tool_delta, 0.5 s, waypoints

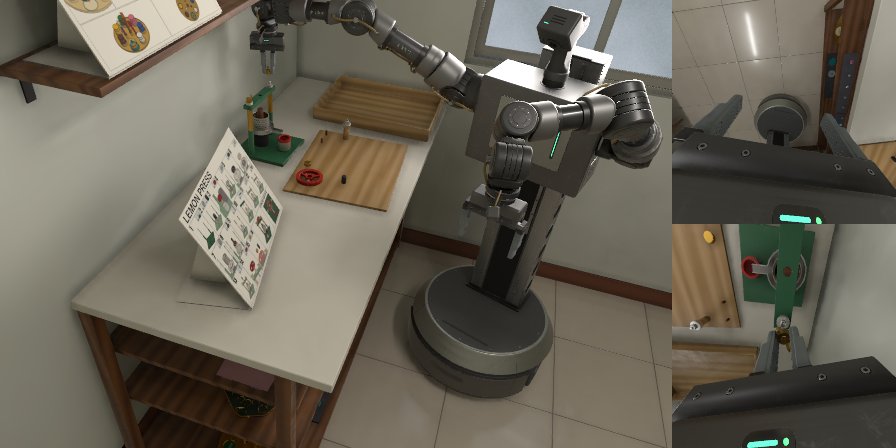R -191 740 1765, 0 100 0, -100 0 2, 16. L 380 767 931, 0 100 0, -79 0 61, 110. Base. Camera 1001, 3 62 78, 100 -5 0

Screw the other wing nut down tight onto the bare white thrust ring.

R501498530500500504484 L500500500 B500500500
